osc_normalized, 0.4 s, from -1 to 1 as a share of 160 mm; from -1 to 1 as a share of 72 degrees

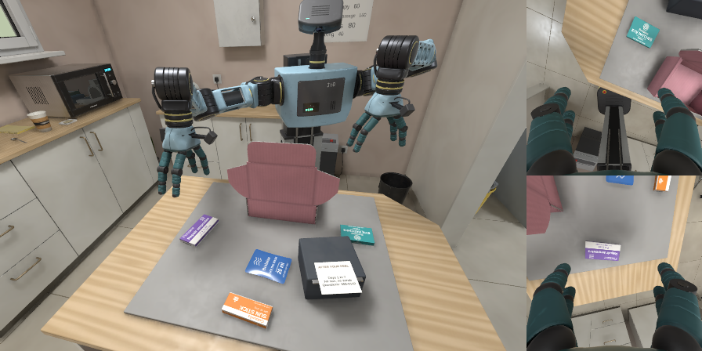R 536 -512 1099, 15 -9 -98, 87 -46 18, 112, tips 19 -66 131, 19 66 131, -19 66 131, -19 -66 131. L 519 3 1128, 0 0 -100, 0 -100 0, 112, tips 19 66 131, 19 -66 131, -19 -66 131, -19 66 131. Base. Camera 1057 -396 1420, -83 12 -54, 18 98 -4

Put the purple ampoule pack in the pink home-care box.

[-0.013, -0.018, -0.377, 0.035, 0.054, -0.057, -1.00, 0.000, 0.000, 0.000, 0.000, 0.000, 0.000, 0.000, 0.000, 0.000, 0.000, 0.000, 0.000, 0.002, -0.001, 0.000, 0.000, 0.000, 0.000, -1.00, 0.000, 0.000, 0.000, 0.000, 0.000, 0.000, 0.000, 0.000, 0.000, 0.000, 0.000, 0.000, 0.000, 0.000, 0.000]
